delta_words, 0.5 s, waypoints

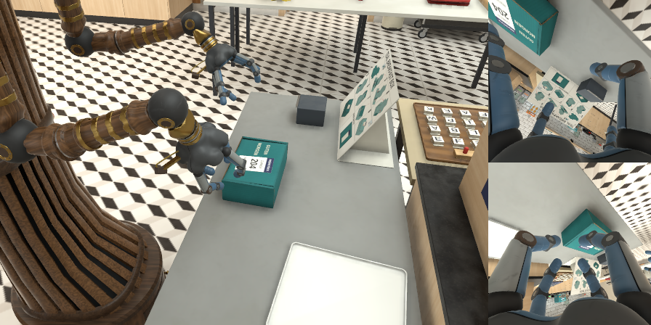R -57 642 811, 35 87 36, 25 -45 85, 56, tips 0 -37 179, 38 0 179, 0 38 179, -38 0 179. L -1 648 1307, 63 72 -29, -65 69 30, 110, tips 0 65 179, 144 0 159, 0 -65 179, -146 0 157. Base. Camera 841, 0 60 80, 100 0 0

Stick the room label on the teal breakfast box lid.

done
